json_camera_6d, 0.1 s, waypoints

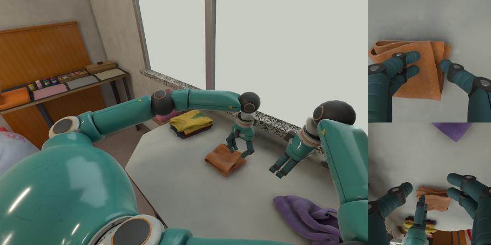R 310 133 590, -9 62 78, -69 53 -50, 49, tips 0 -33 145, 12 32 146, -12 33 146. L 225 119 760, 3 79 61, 61 46 -64, 28, tips 0 23 146, 12 -22 147, -12 -23 147. Base. Camera 598, -8 -83 -56
{"right": {"position": [0.310, 0.133, 0.590], "rotation": [0.718, 0.580, -0.385, -0.690, 0.526, -0.496], "gripper": 0.049, "thumb": [0.000, -0.033, 0.145], "index": [0.012, 0.032, 0.146], "middle": [-0.012, 0.033, 0.146]}, "left": {"position": [0.225, 0.119, 0.760], "rotation": [0.788, -0.395, 0.472, 0.615, 0.463, -0.639], "gripper": 0.028, "thumb": [0.000, 0.023, 0.146], "index": [0.012, -0.022, 0.147], "middle": [-0.012, -0.023, 0.147]}, "base": [0.000, 0.000, 0.000]}

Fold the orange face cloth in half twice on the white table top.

{"right": {"position": [0.310, 0.132, 0.591], "rotation": [0.719, 0.572, -0.395, -0.691, 0.522, -0.500], "gripper": 0.049, "thumb": [0.000, -0.033, 0.145], "index": [0.012, 0.032, 0.146], "middle": [-0.012, 0.033, 0.147]}, "left": {"position": [0.224, 0.126, 0.768], "rotation": [0.791, -0.393, 0.469, 0.610, 0.465, -0.641], "gripper": 0.028, "thumb": [0.000, 0.023, 0.146], "index": [0.012, -0.021, 0.146], "middle": [-0.012, -0.022, 0.147]}, "base": [0.000, 0.000, 0.000]}
